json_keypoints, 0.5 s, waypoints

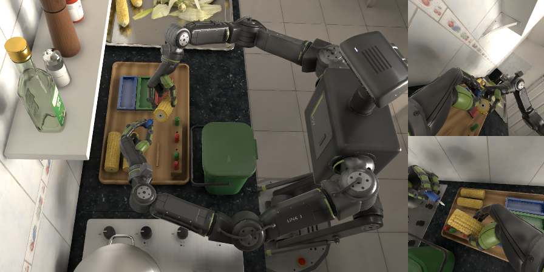R 574 -108 167, -37 66 -66, 90 7 -43, 38, tips 18 26 124, 24 79 125, 7 79 125, -10 43 56, -22 42 51. L 626 22 238, -42 -90 -11, -89 43 -14, 7, tips 15 -35 124, 24 -56 125, 6 -59 126, -10 -43 56, -22 -42 51. Base. Camera 520 642 1227, -6 -51 -86, -100 -1 7
{"right": {"points": [617.5, -187.2, 245.6, 547.4, -110.2, 179.2, 599.9, -106.2, 154.1], "thumb": [18.1, 25.8, 124.1], "index": [24.2, 79.2, 125.5], "middle": [6.5, 79.0, 125.3], "ring": [-9.9, 43.1, 56.2], "little": [-21.9, 41.9, 51.0]}, "left": {"points": [676.7, 130.0, 251.0, 614.0, 27.9, 235.9, 638.5, 16.0, 239.8], "thumb": [15.4, -35.0, 124.1], "index": [24.3, -55.5, 125.0], "middle": [6.0, -59.3, 125.6], "ring": [-10.4, -42.6, 55.9], "little": [-21.7, -41.8, 51.3]}, "base": [0.0, 0.0, 0.000]}

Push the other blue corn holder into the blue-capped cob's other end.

{"right": {"points": [612.1, -192.1, 234.7, 554.4, -104.3, 172.8, 592.8, -104.2, 152.4], "thumb": [20.4, 55.8, 113.1], "index": [21.9, 61.9, 122.3], "middle": [5.7, 63.1, 121.0], "ring": [-10.0, 42.9, 56.1], "little": [-21.5, 41.9, 50.9]}, "left": {"points": [672.7, 120.1, 244.4, 613.4, 16.2, 230.5, 631.2, 7.6, 233.3], "thumb": [17.1, -53.4, 117.9], "index": [21.6, -47.2, 122.3], "middle": [5.7, -49.1, 121.2], "ring": [-10.1, -41.3, 56.5], "little": [-21.0, -41.0, 51.8]}, "base": [0.1, 0.0, 0.000]}
